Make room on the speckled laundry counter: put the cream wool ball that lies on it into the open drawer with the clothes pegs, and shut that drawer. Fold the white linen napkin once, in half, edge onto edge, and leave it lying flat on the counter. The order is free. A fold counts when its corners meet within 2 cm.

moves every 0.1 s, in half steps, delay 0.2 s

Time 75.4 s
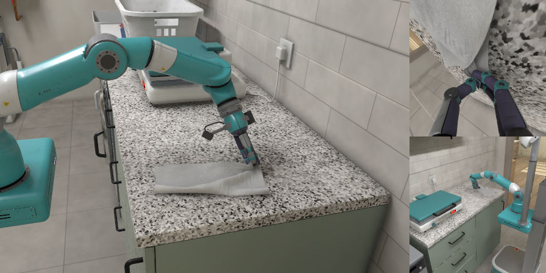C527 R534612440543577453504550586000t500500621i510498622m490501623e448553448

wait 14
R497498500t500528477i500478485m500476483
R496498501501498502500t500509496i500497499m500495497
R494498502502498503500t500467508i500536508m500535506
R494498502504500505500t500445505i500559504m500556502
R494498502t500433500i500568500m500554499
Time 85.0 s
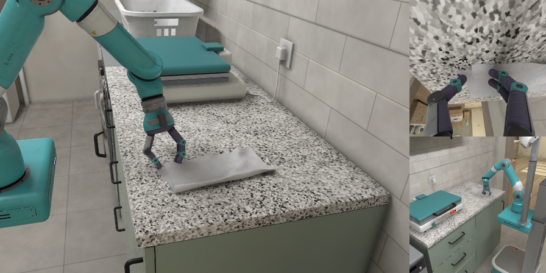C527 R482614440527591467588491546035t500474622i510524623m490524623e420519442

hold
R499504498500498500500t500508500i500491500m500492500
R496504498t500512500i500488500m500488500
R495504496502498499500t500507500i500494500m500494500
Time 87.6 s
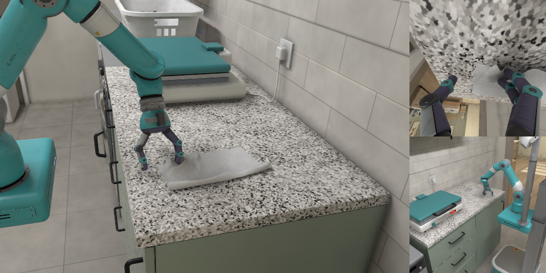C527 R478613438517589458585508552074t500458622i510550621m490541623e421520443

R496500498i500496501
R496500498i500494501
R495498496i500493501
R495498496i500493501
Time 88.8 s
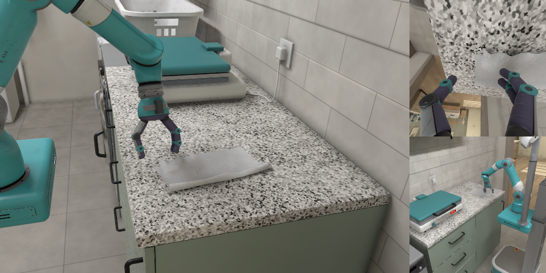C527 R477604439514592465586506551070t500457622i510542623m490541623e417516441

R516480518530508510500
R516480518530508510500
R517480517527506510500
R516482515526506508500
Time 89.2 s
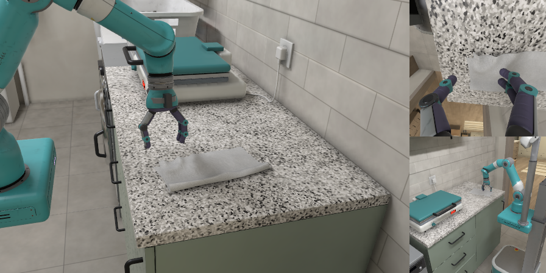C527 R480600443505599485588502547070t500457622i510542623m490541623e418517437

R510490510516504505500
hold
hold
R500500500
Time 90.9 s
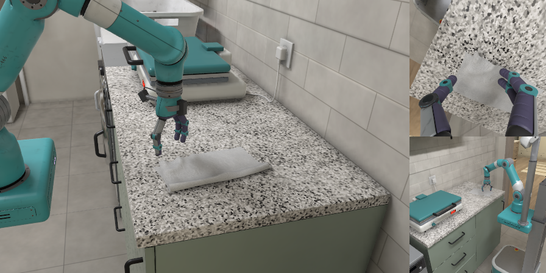C527 R483602441500600499550501587070t500457622i510542623m490541623e423519433

R502510489500464500500
R502510489498462501500
R501512487498462501500
R501512487500464500500
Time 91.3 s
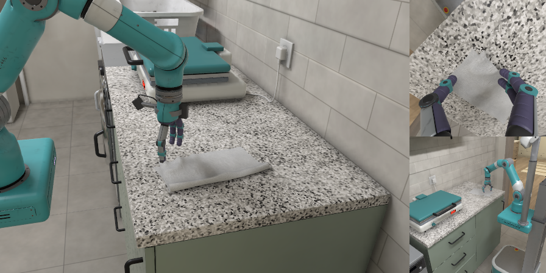C527 R483604439500600500525500597070t500457622i510542623m490541623e424520433

R500514490500464500500
R500516490500464500500
R501524492499474498500
R501530494500486500500
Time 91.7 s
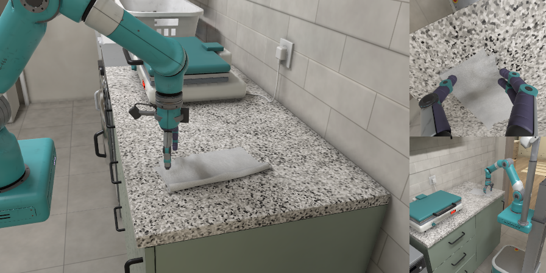C527 R483607436500600499497501600070t500457622i510542623m490541623e425520432

R500528500500494500500
R500522500
R500516500
R500512500
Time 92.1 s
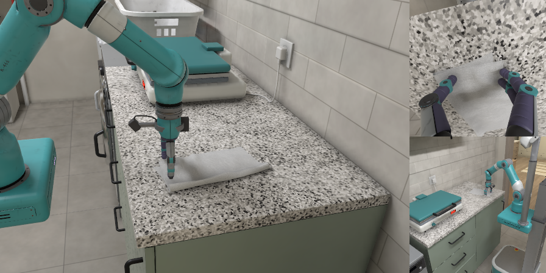C527 R483612435500600499484501599070t500457622i510542623m490541623e427522431

hold
R500504500
Rm500501500
hold
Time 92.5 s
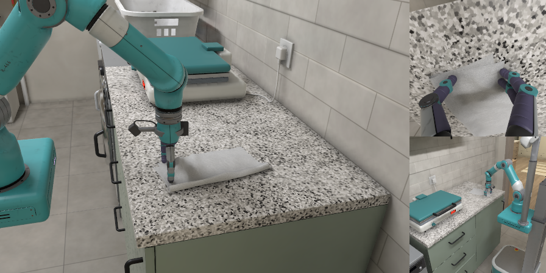C527 R483615435501600499484501599070t500457622i510542623m490541623e428522431

hold
R500504500498496501500
R497504500498494501500
R496504501498492501500m500501501
R494504499498488501500m500501501
R494504499498486501500
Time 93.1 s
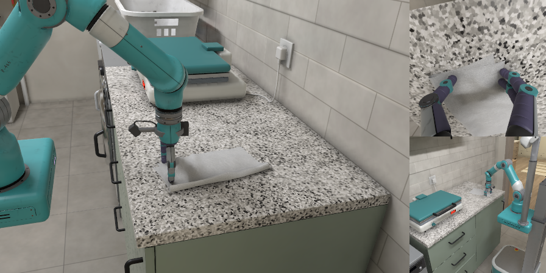C527 R483615435500600499482501598070t500457622i510542623m490541623e428522431

R494504499499486498500
R494504499499486498500
R493504498498486501500
R494504499498488501500
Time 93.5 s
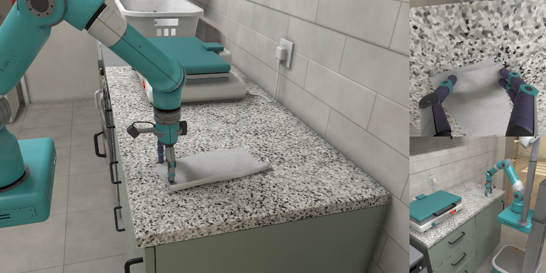C527 R482615435501600500473501596071t500457622i510542623m490542623e427522431

R496504498498490501500
R496504498498492501500m500499501
R497504500498494501500
R497504500497496500500
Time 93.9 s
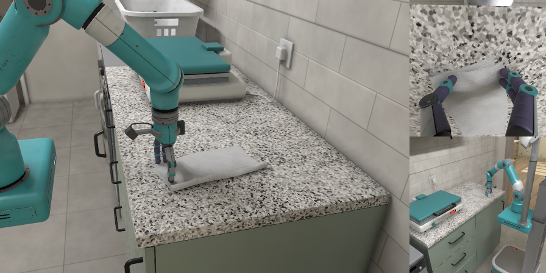C527 R481615435501600500465500594071t500457622i510542623m490543623e426521431

hold
R500504500
Rm500498500
hold
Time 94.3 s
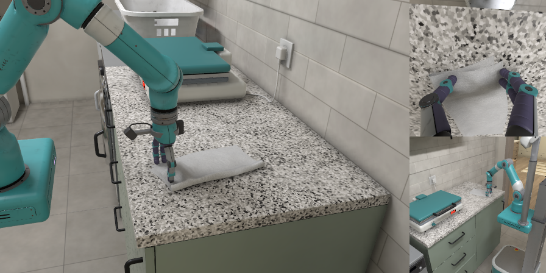C527 R481615435501600500462501593071t500457622i510542623m490543623e426521431

R500498500
R500490500
R500482500
R500476500m500500499
R500466500m500501500
R503454500m500501500
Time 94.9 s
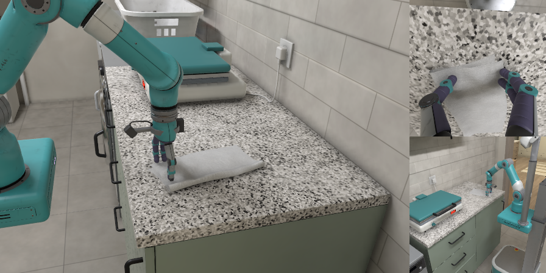C527 R481613435501600499462501593070t500457622i510542623m490541623e425520431

R514442505
R526438511
R539438516
R546440518
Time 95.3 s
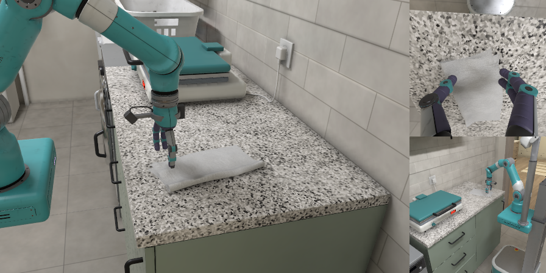C527 R482603435501600499462502593070t500457622i510542623m490542623e422518431

R541450515
R531462512
R518480507
hold
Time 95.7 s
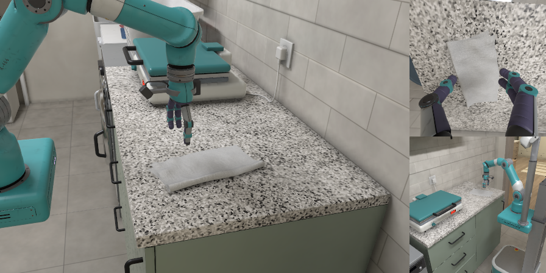C527 R491590438501600499462502593070t500457622i510542623m490542623e426521432

hold
hold
R488510501501514502500t500508500i500491500m500492500
R477520502503530500500t500512500i500488500m500488500
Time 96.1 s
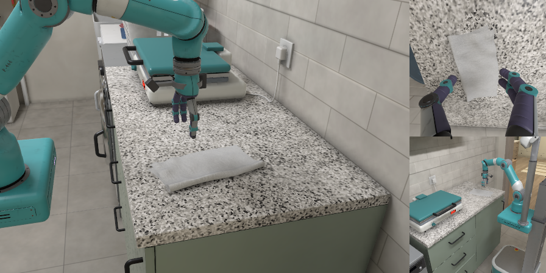C527 R493588439501600499462502593070t500457622i510542623m490542623e428522433

R471526504502536499500i500488500m500488500
R469526505502536499500t500507500i500488500m500488500
R471526504501536502500t500506500i500488500m500488500
R471526504501538502500t500506500i500497500m500497500
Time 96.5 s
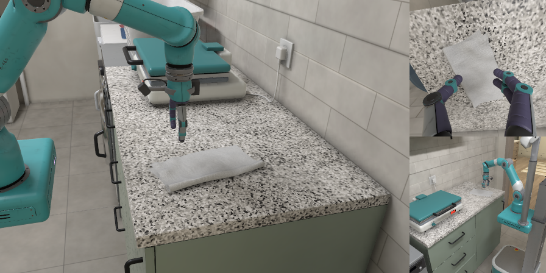C527 R488592440501600500482500598049t500468622i510531623m490531623e425520433

R471526504502538499500t500511498i500493499m500493499
R471526504502536499500t500503500i500497500m500496500
R469524505503536500500t500503500i500498500m500498500
R471526504503536500500t500514496i500489497m500489497
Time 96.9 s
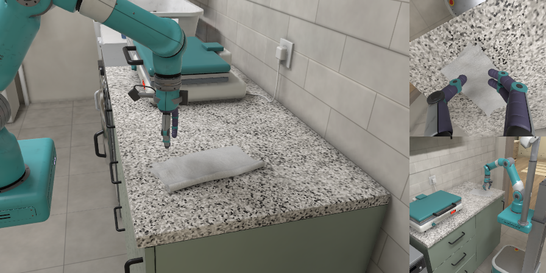C527 R482598441501600501509499600032t500476622i510522623m490523623e421518433

R471528504503536500500t500503500i500499500m500499500
R472532503500534500500t500509497i500493498m500492498
R480532503500526500500t500495502i500504502m500504502
R487530502500516500500i500503501
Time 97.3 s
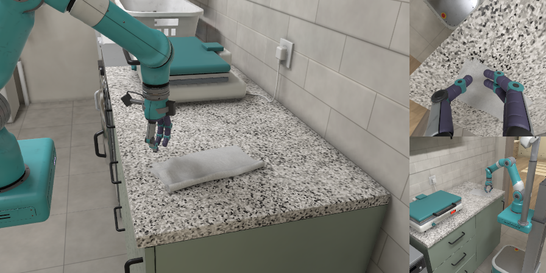C527 R475604442501600502536498593019t500483621i510517622m490517622e418516433

R494530502501508502500m500505501
R497528500m500502500
R499516498
R500504500
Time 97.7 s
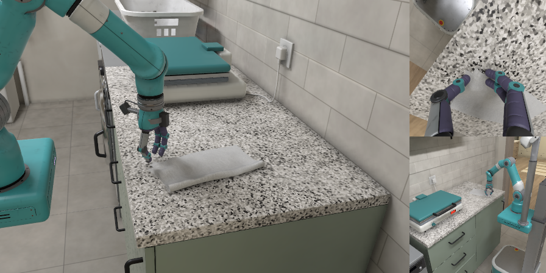C527 R473610442501600502545498589025t500480622i510519623m490520623e418516433

hold
hold
R502506499500502500500
R502514499
R502516499
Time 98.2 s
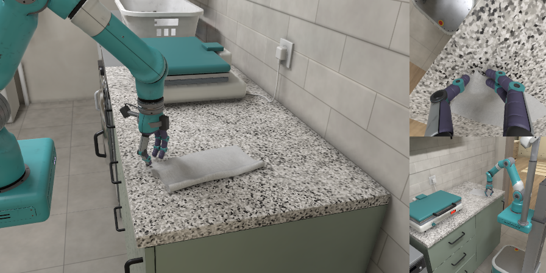C527 R473612442501600502545498589026t500479622i510519623m490520623e419517433

R500512500
R500508500
R500508500
hold
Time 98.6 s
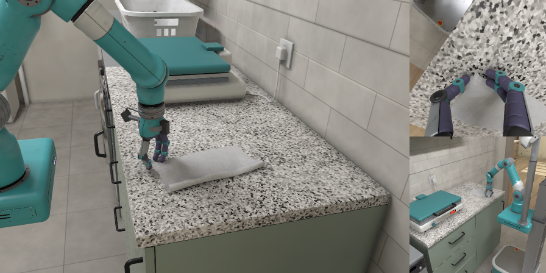C527 R473615442501600502546498589026t500480622i510519623m490520623e421518433

hold
Rt500503500i500496500m500496500
Rm500495500
Rt500504500i500496500
Ri500497500m500496500
Rt500499501i500500501m500500501
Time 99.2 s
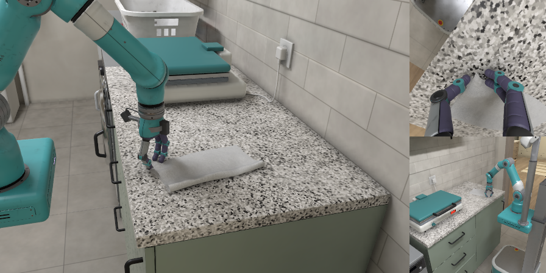C527 R473615442501600502546498589022t500481622i510517623m490518623e421518434

Rt500512496i500490497m500490497
Rt500524488i500480491m500480491
Rt500530482i500475487m500475488
Rt500518490i500484493m500484493
Rt500509496i500494498m500491497
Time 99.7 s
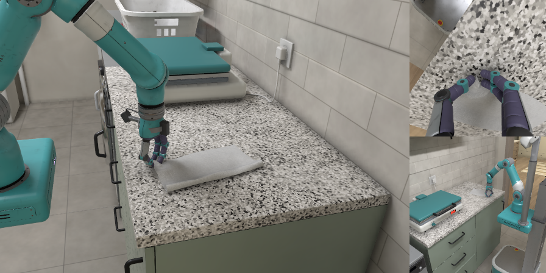C527 R473615442501600502546498589000t500493618i510507620m490507620e421518434

Rt500502500i500501502m500495499
R500500500t500498502i500503503m500498501
Rt500497503i500504503m500500501
Rt500496503i500504502m500501501
Rt500496503i500504502m500501501
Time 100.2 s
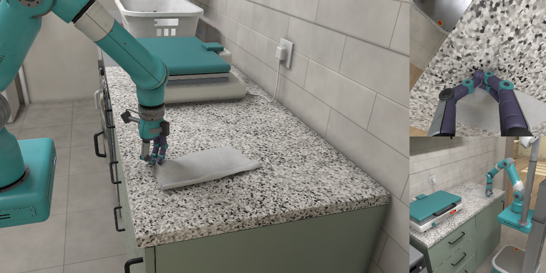C527 R473615442501600502546498589000t500498617i510501619m490504620e421518434

Rt500496502m500501501
Rt500497502i500503502
Rt500496502m500502501
R500502500i500502501
R500498500
R500494500
R500488500m500501501
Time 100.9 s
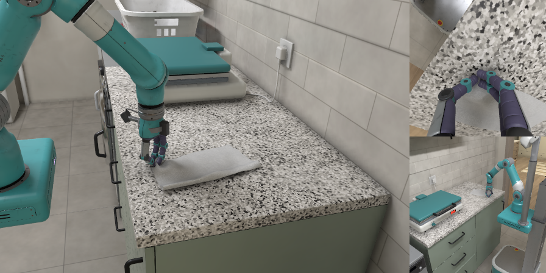C527 R473615442501600502546498589000t500494620i510505622m490506621e421518434

R500484500t500495501i500506501m500506501
R500484500t500494501i500507501m500507501
R500488500
hold
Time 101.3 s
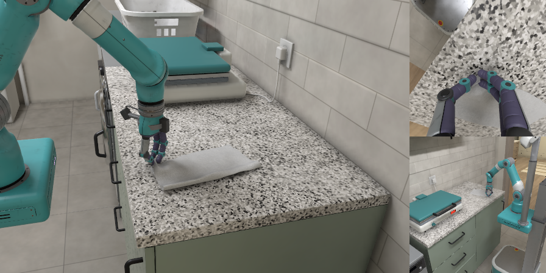C527 R473613442501600502546498589003t500490622i510508623m490508622e420517433

hold
R501474502500510500500t500499500i500502500m500501500
R506452501503520500500t500491500i500510500m500510500
R518452507504536499500t500483500i500518500m500518500
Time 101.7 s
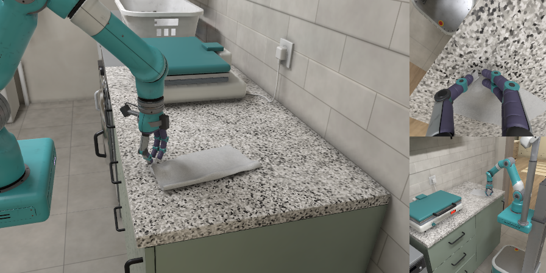C527 R473611442501600502546498589014t500485622i510513623m490514623e419517433

R535466514507548500500t500480500i500520500m500520500
R547484520507554500500
R550496520507556500500
R551502522507558500500
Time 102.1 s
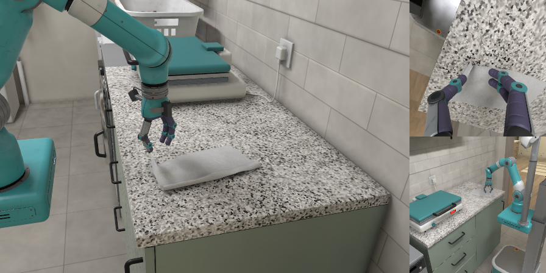C527 R477602444502600505566495575042t500471623i510528624m490528623e418516433

R553502521507558500500
R553502521507556500500
R551502519506556498500
R551502522506558498500
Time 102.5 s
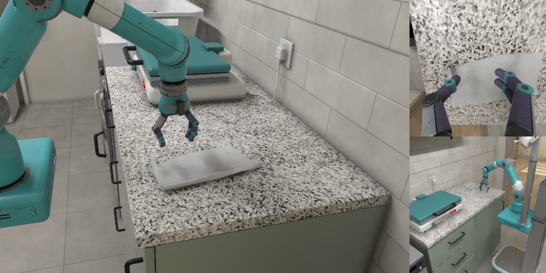C527 R488602448504600508591493540057t500464622i510535623m490535623e425521435

R551502522508556497500
R551502522508556497500
R551502519507558500500
R553502521507558500500
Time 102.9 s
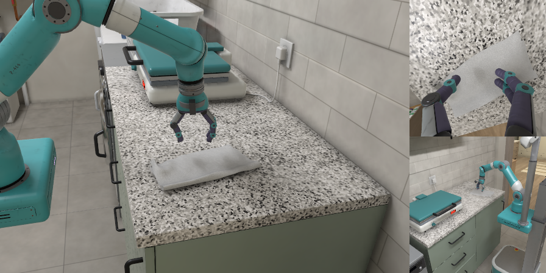C527 R499602453509599510600491499057t500463622i510535623m490535623e432526437

R551502522508556497500
R551502522508556497500
R551502522507558500500
R551506522507556500500
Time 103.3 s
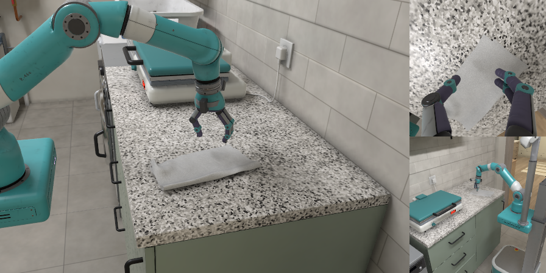C527 R510603458514599510590492458057t500463622i510535623m490535623e439534439

R549510519506552498500
R538518514506540498500
R526526511503528498500
R515530507502516499500
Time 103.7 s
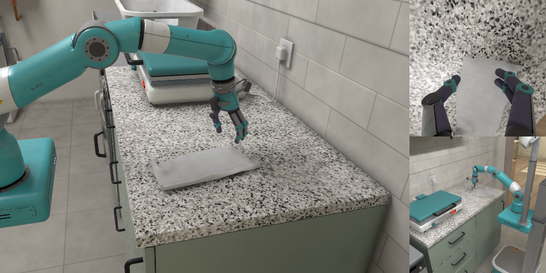C527 R521604462518598508566494425057t500463622i510535623m490535623e447546443

R507530502
R503518500
R500506500
hold
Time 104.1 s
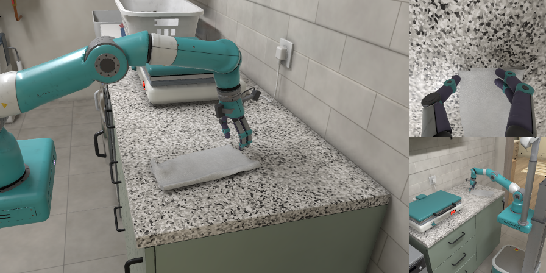C527 R525610464519598507555496416057t500463622i510535623m490535623e450553444

hold
R502506499
R502514496
R502516496
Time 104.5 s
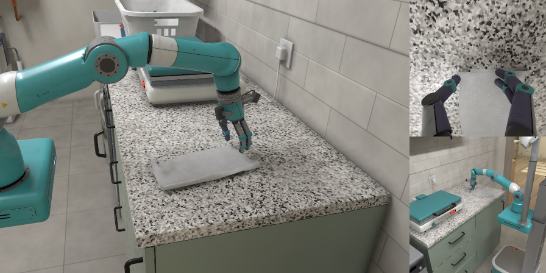C527 R525611464520598507555495416057t500463622i510535623m490535623e450553444

R502514499
R500510500
R498508501
R500504500
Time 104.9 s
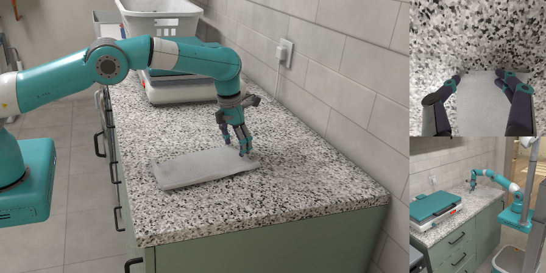C527 R525614463520598508555495416057t500463622i510535623m490535623e450554444

hold
hold
R500504500
Rm500501500
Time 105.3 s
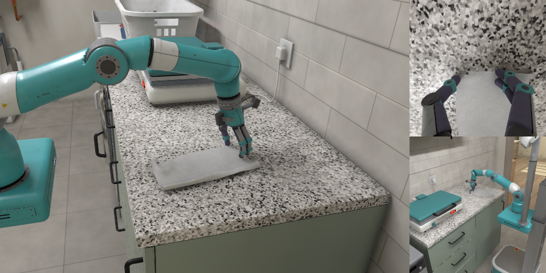C527 R525614463520598508555496416057t500463622i510535623m490535623e450554444

hold
R500506500500500500500
hold
Rt500499500
Rt500509500
Rt500519499
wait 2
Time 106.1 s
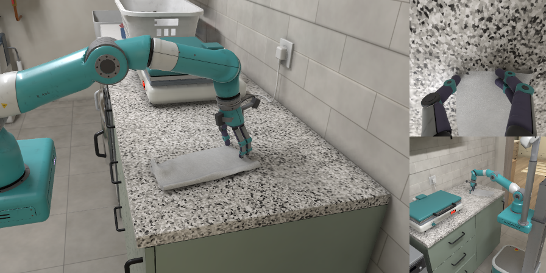C527 R525614463520598508555496416057t500464622i510535623m490536623e450554444

Rt500507499
Rt500507499
hold
hold
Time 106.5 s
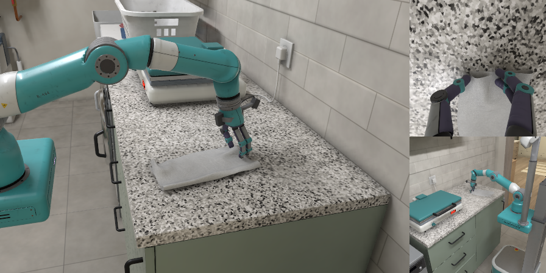C527 R525615463520598508555495416039t500482621i510535623m490536623e450554444

hold
hold
hold
R500504500499500498500
R500504500496500498500
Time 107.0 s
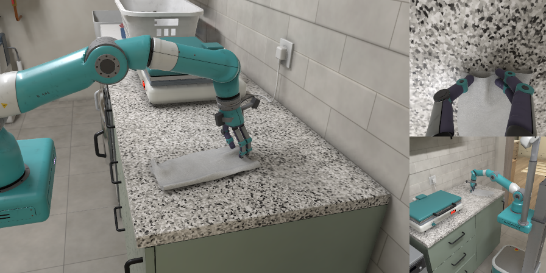C527 R525615463520598507555495416034t500487621i510535623m490536623e450553444

R501504502496500498500
hold
hold
Ri500509499m500509500
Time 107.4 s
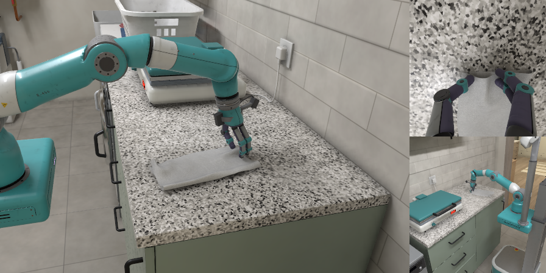C527 R525615463522598505555492417034t500487620i510535623m490536623e449553445

Ri500513499m500513500
Ri500512500
hold
hold
hold
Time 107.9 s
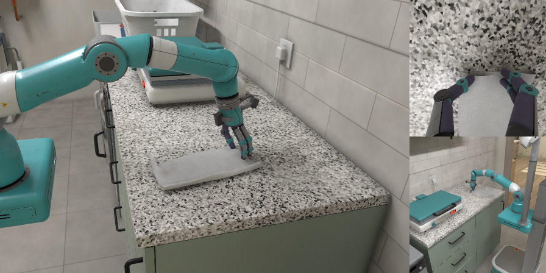C527 R525615463522598505555492417044t500487620i510546623m490546623e449553445

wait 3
Ri500506501m500505502
Ri500508501m500506501
Ri500508500m500507500
Ri500509498m500509498
Ri500510497m500509498
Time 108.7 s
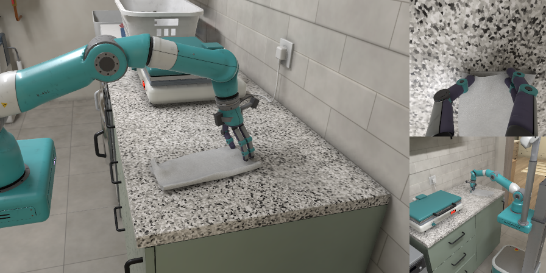C527 R525615463521598505555492417053t500488620i510555624m490554624e449553445

Ri500509497m500508498
Rm500507498
hold
Ri500501500
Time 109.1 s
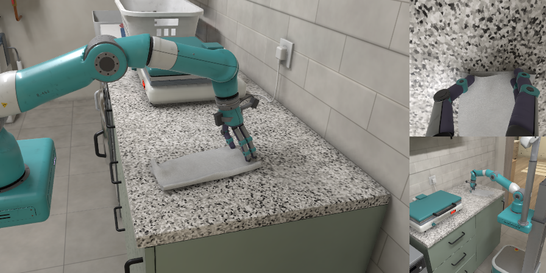C527 R525615463521598505555492417063t500488620i510566621m490564622e449553445

Rm500501500
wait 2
R500504497504500502500
R500506497508500504500
R502504499506500505500
R502504499
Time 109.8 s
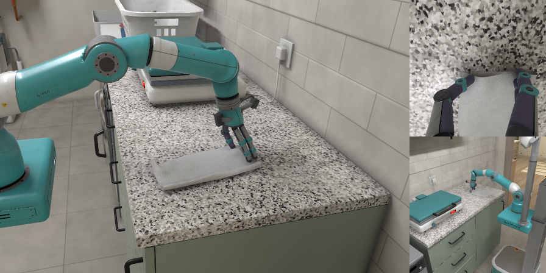C527 R525615463521598507555495417065t500488620i510567621m490567621e449553444

hold
hold
Ri500506497m500506497
hold
hold
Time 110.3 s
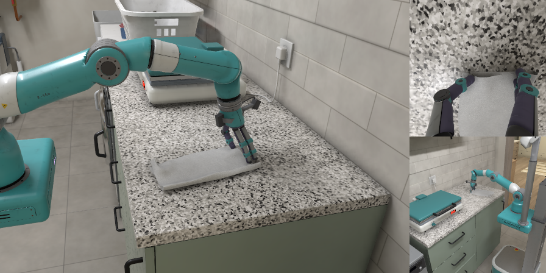C527 R525615463519598509555497416065t500488620i510567621m490568621e450554443

hold
hold
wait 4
R500504500487500492500
R498502501475500483500
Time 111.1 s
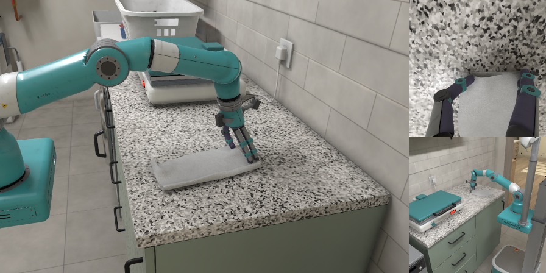C527 R525615463519598509555497416071t500487620i510573618m490573618e450554443

R498498501475500483500
R502494499481500487500
R503494498488500494500
hold
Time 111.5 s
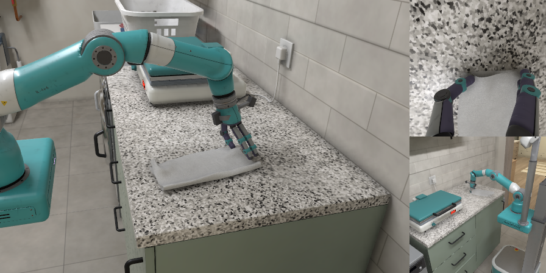C527 R525615463527596497554482418071t500488620i510573618m490573618e447549447

hold
hold
R500498497499500498500
R502498493498500497500
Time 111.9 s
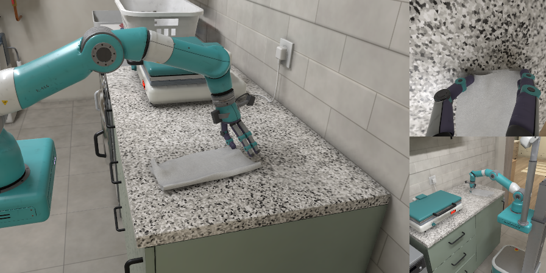C527 R525614463530595492553477419071t500487621i510573618m490573618e446549448

R504498489
R508500487497500500500
R509500486
R509500486
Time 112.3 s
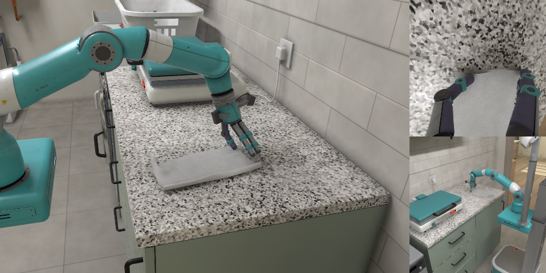C527 R526613461531595491553475419071t500487621i510573618m490573618e446548448

R508500487
R507500490
R505500494
hold
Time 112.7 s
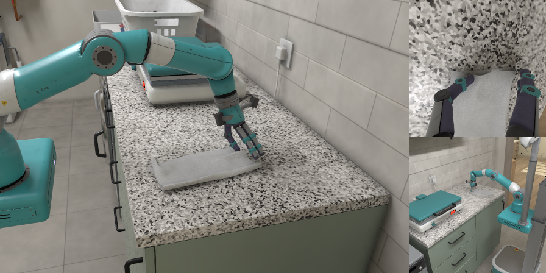C527 R528613458531595490553474419071t500487621i510573618m490573618e447550446

hold
hold
R502500496
R504500489
R508500484
